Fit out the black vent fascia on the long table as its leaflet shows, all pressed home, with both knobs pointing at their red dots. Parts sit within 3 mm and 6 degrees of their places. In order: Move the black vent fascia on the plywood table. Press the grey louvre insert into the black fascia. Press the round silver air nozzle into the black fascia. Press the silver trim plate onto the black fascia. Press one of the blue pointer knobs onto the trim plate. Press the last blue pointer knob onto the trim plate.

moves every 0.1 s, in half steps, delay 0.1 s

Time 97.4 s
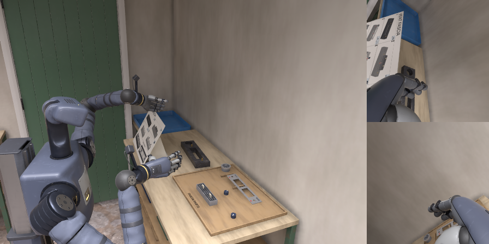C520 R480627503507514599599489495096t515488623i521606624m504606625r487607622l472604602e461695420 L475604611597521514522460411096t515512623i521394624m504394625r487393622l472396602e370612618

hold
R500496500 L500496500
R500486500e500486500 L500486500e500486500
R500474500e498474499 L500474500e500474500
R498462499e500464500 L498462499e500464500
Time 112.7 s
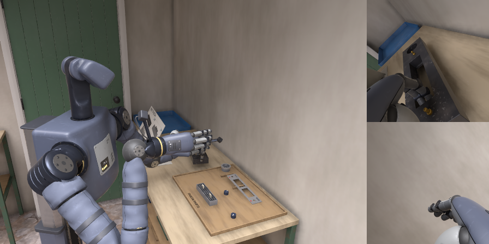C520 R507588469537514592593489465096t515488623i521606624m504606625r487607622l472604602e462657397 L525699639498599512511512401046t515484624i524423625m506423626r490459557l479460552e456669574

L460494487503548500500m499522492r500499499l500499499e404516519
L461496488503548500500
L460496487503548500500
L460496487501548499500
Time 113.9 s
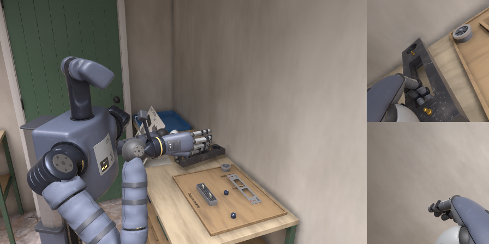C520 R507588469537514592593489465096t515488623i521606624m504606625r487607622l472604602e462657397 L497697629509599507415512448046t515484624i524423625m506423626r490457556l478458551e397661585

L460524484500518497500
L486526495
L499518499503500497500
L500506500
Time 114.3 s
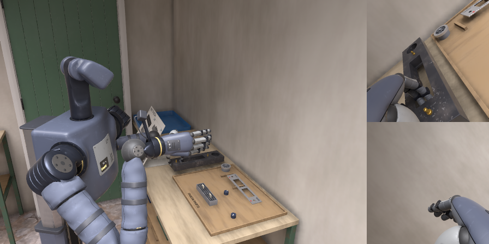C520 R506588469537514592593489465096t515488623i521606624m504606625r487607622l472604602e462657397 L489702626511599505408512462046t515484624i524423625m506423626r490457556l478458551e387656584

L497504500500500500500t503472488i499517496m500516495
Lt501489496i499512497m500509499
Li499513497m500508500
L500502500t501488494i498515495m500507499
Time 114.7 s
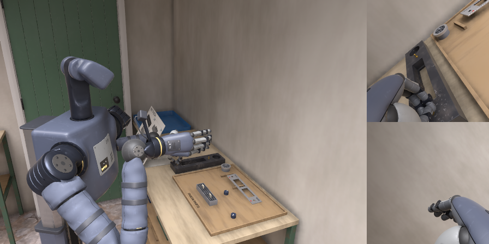C520 R506588469537514592593489465096t515488623i521606624m504606625r487607622l472604602e462657397 L489703626512599506408513462000t518448615i523443622m505449618r490457556l478458551e387657583

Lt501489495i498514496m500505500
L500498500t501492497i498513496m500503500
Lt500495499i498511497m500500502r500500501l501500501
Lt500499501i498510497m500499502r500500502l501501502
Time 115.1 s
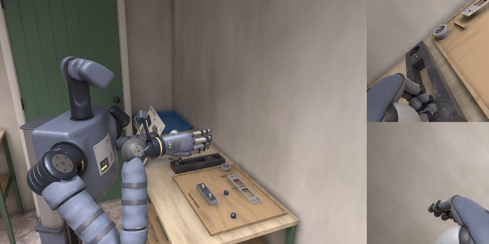C520 R507588469537514592593489465096t515488623i521606624m504606625r487607622l472604602e462657397 L489702625512599506409513462000t518448616i524444624m506454619r490457556l478458551e387657583

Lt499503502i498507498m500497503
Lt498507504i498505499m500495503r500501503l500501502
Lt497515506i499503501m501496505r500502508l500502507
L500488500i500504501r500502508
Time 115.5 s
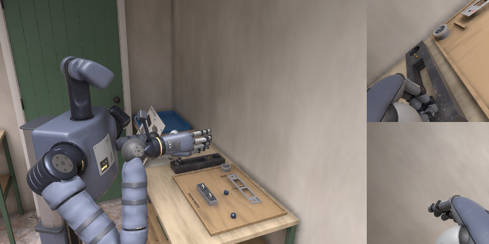C520 R507588469537514592593489465096t515488623i521606624m504606625r487607622l472604602e462657397 L489702626512599506409513462000t517450618i524444625m505453621r490458558l479459553e387657583

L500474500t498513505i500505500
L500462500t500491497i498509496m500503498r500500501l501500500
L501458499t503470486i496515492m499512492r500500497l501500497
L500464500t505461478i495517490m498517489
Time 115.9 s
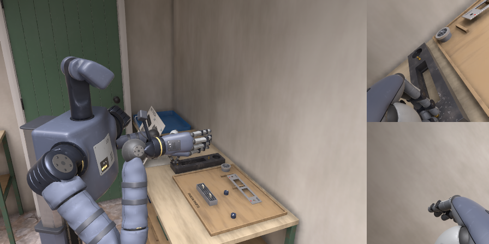C520 R507588469537514592593489465096t515488623i521606624m504606625r487607622l472604602e462657397 L489697626512599506409513462000t516461624i524450625m506451625r490460566l479461559e387655585

L500474500t505465480r500500497
L500486500t505472483i494515492m500512492r500500497l500500498
Lt504480488i495514493m500505497l501499498
Lt502488492i497510496m500501500r500500497l501499498
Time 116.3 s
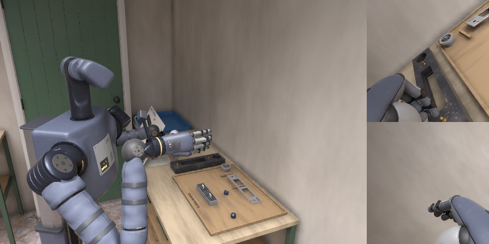C520 R507588469537514592593489465096t515488623i521606624m504606625r487607622l472604602e462657397 L489692626512599506409513462000t515447619i524451624m505460619r490460562l479461556e386654586

Lt501495496i499506498m499497503r500500497l500499498
Lt500499498i500504500
Lt499506501i501494502m498499500
Lt497527506i499472504m498504488r500500501
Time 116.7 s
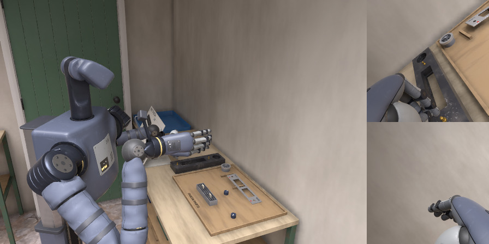C520 R507588469537514592593489465096t515488623i521606624m504606625r487607622l472604602e462657397 L489692626512599506409513462000t515449619i526450626m505460619r490460559l479460553e386653586

Lt495545506i498455501m499504471r500500502l501500502
Lt495555504i493450497m499498460r499499505l501502503
Lt496544499m499493470r500500504l500501505
Lt502525496i495481495m500493487r500501503
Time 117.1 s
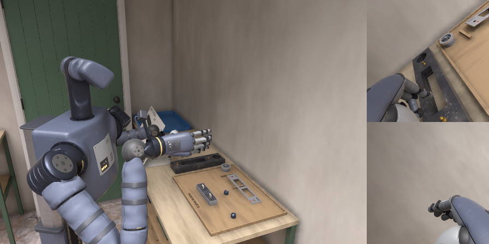C520 R507588469537514592593489465096t515488623i521606624m504606625r487607622l472604602e462657397 L489692626512599506409513462045t511495625i521407628m504463583r490460562l479461555e386653586

Lt503512498i497490497m501498498r500500502l500500503
Li497494498m501499498r500500502
Lm501499498
Lt501500500r500500502
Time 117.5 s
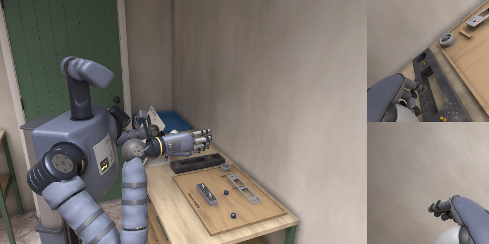C520 R507588469537514592593489465096t515488623i521606624m504606625r487607622l472604602e462657397 L489692626512599506409513462072t514513622i517395624m505458576r490460565l479461559e386653586

L507492487500500497500t500485502i499509502m501499499
L519482466500500494500t501482502i499511502
L532478440501502490500t501483501i500511501
L547480415502502486500t501495500i500511500
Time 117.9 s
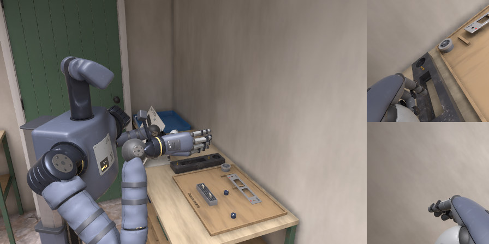C520 R507588469537514592593489465096t515488623i521606624m504606625r487607622l472604602e462657397 L492689621515599506409516462054t515499624i515404626m506456575r490460566l479461559e387655585

L554484402505500483500t500499500i500505500
L555492398505500480500t500488500i500509501m500500499r500500499l500500499
L555498398500502483500t500497500i500501500l500500501
L555500401490504488500t500492500i500506500l500499500
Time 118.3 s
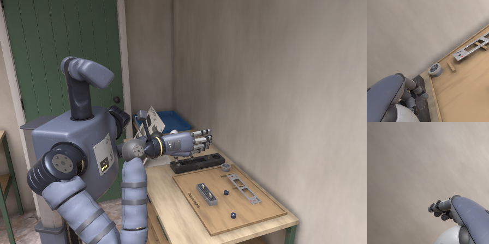C520 R507588469537514592593489465096t515488623i521606624m504606625r487607622l472604602e462657397 L504686599528596509412529463040t515490625i515414626m506456574r490460566l479461559e392666575

L558500404480504495500t501483498i501518498m500500497r500500498l500499498
L560500405472506501500t500501500i500498499m500500501r500500501l501500500
L561504406462508508500t500507500i500494499r500500501l500500501
L560512408455508512500i499489500
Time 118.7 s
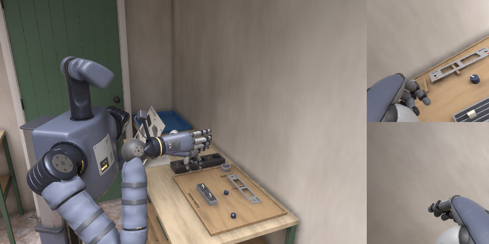C520 R507588469537514592593489465096t515488623i521606624m504606625r487607622l472604602e462657397 L518687577530595491411525462029t515482624i516421625m506456573r490460565l479461559e404675567

L552526419457508514500
L539544438462508514500
L527548460472506509500
L516538477482504505500
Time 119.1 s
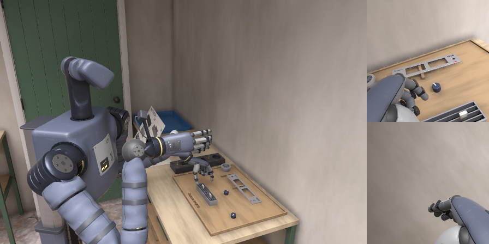C520 R507588469537514592593489465096t515488623i521606624m504606625r487607622l472604602e462657397 L528694560520590461407504463042t515492624i515414625m506456575r490460566l478461560e420679565

L508522488490502502500
L501508496
L499502499
L500500500500500500500
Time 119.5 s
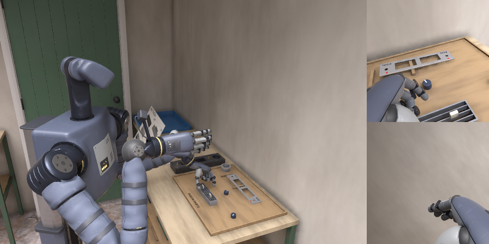C520 R507588469537514592593489465096t515488623i521606624m504606625r487607622l472604602e462657397 L530698557518588455407500464042t515492624i515414625m506456575r490460566l478461560e422679564

L500500500
L499506501t500494500i500505500
L499518501
L500528500i500505500
L500532500t500496500i500505500
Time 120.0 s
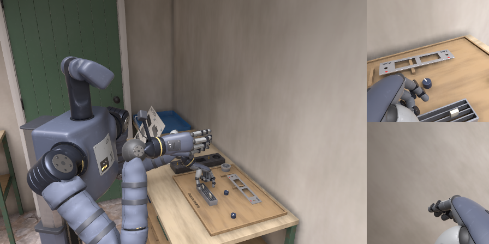C520 R507588469537514592593489465096t515488623i521606624m504606625r487607622l472604602e462657397 L530700558518588455407500464037t515488624i515417625m506456575r490460566l478461560e421679564

L500530500t500497500i500505500
L500522500t500497500i500505500
L500512500t500497500i500505500
L500506500t500496500i500505500
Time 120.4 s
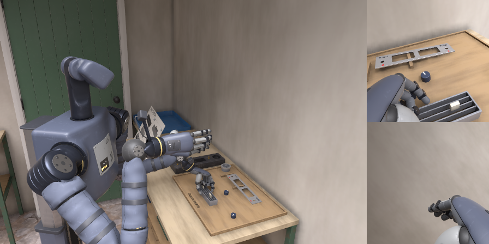C520 R507588469537514592593489465096t515488623i521606624m504606625r487607622l472604602e462657397 L530706558518588455407500464030t515485624i515423625m506456575r490460566l478461560e420680562

Lt500496500i500505500
Lt500496500i500505500
Lt500499500i500501500
Lt501489498i501511498m500500498r500499499l500500499
Lt502478495i503521494m500500497r500500497l501500497
Lt502471492i504528491
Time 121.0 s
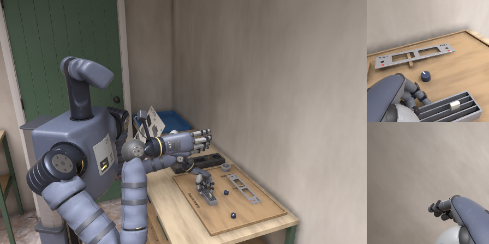C520 R506588469537514592593489465096t515488623i521606624m504606625r487607622l472604602e462657397 L530706558518588456407501464024t515481624i515428625m506456574r490460565l478460559e420680562

Lm500500497r500500497
Lt502471492i503528491m500500497r500500497l501500498
Lm500500497l500500498
L499488501m500500497r500500497l500500498
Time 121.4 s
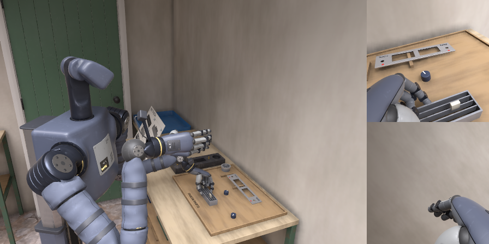C520 R506588469537514592593489465096t515488623i521606624m504606625r487607622l472604602e462657397 L530706558518588455407500464022t516480624i516429625m506456570r490460561l479460556e420680562

L499460504500498503500m500500497l500500498
L498434520504484504500t501479495i502521494m500500497r500499497l500499498
L490420546510466510500t501483496i502517496m501500497l500499498
L483428570513452512500t501480495i503520495m501500497l500499498
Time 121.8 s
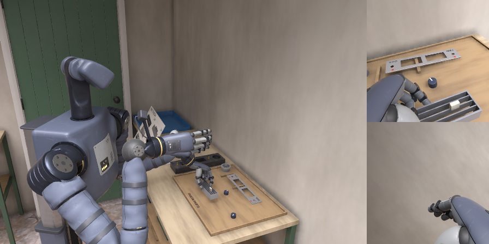C520 R507588469537514592593489465096t515488623i521606624m504606625r487607622l472604602e462657397 L529696561519589459410499456023t515480624i515429625m506456566r491459558l479460554e422680563

L483446591516442512500t502476494i504523494r499499499l500499498
L481468604516438509500t502474493i504526492m500499498
L480486608514438505500t502471492i503528491r499499499
L479498609513438504500r500499499
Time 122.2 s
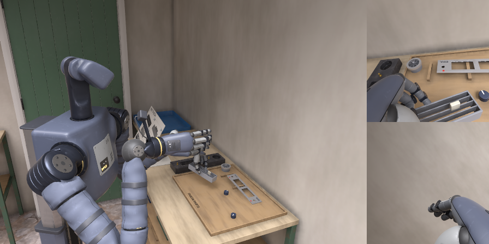C520 R507588469537514592593489465096t515488623i521606624m504606625r487607622l472604602e462657397 L525686582526594479438500422023t515480624i516429625m507456563r490458557l478459551e427680563

L477500608513438501500
L479500607511438497500i505528491r500499499
L479502609511438494500
L479504609510438490500
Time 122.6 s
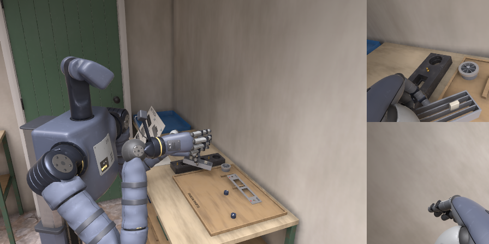C520 R507588469537514592593489465096t515488623i521606624m504606625r487607622l472604602e462657397 L520686607532595500480507402023t515480624i515429625m507455563r490458556l478459551e431681560

L479504609510438487500e533496501
L480512600508444486500
L484524584507456487500
L489530561504468490500
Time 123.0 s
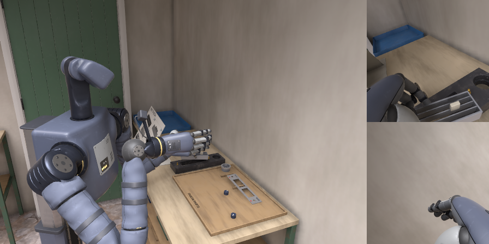C520 R507588469537514592593489465096t515488623i521606624m504606625r487607622l472604602e462657397 L516688630537591520523512403023t515480624i516429625m507455563r490457556l478459551e438680560

L493524540504478493500
L495516520503488497500
L499508507501496499500t503474493i503525492
Lt502483497i501517496l500499499
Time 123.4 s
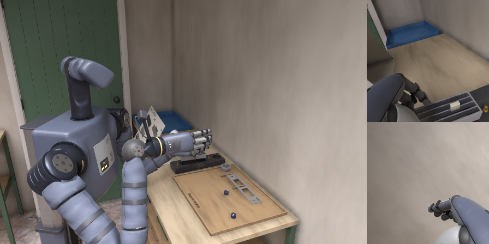C520 R507588469537514592593489465096t515488623i521606624m504606625r487607622l472604602e462657397 L514693638538589527537512408023t515480624i516429625m507455563r490457556l478459551e441680559

Lt502487498i501513497
hold
L500504500
L499514501500498497500t501486497
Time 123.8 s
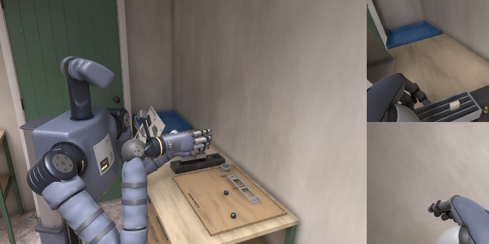C520 R507588469537514592593489465096t515488623i521606624m504606625r487607622l472604602e462657397 L515693638538589527537512408024t515481625i515429625m507455563r490457555l478458550e441680559

L499520501
L500520500
L499518499
L499514499
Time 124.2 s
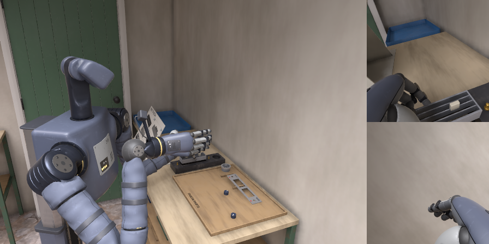C520 R507588469537514592593489465096t515488623i521606624m504606625r487607622l472604602e462657397 L515697638539588527538512408024t515481624i515429625m507455563r490457555l478458550e441680558

L503508500500500497500
L504506501
L504504501500500497500
L501504501501500496500
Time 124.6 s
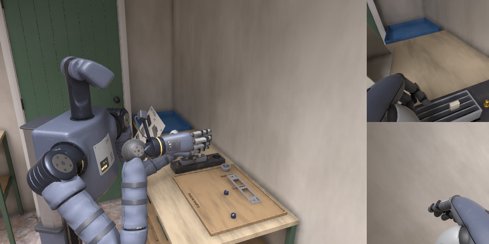C520 R507588469537514592593489465096t515488623i521606624m504606625r487607622l472604602e462657397 L515699638540588527538511408024t515481624i515429625m507455563r490457555l478458550e440680558

L500504497501500496500
L500502494
L501500496497500497500
L500502500490500496500e497498509
